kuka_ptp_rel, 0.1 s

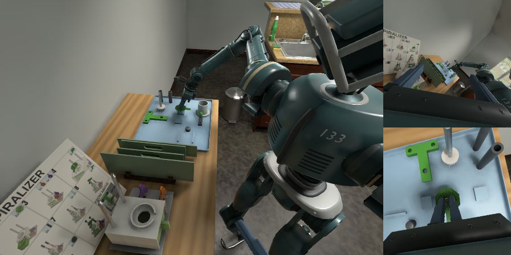R joints 66 128 -107 107 91 -29 -169, 164 -647 68, 34 -21 -92, -53 -85 -1, 12. L joints 56 32 -14 88 -58 86 -19, 483 134 423, -7 -99 -10, -91 2 42, 110. Torso joints 460. Base. Camera 537 190 715, -35 -66 -66, -89 46 1

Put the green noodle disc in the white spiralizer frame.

R: PTP_REL {A1 -1.11, A2 0.17, A3 2.95, A4 4.42, A5 -4.98, A6 -1.97, A7 7.57}
R: GRIP(0.5)
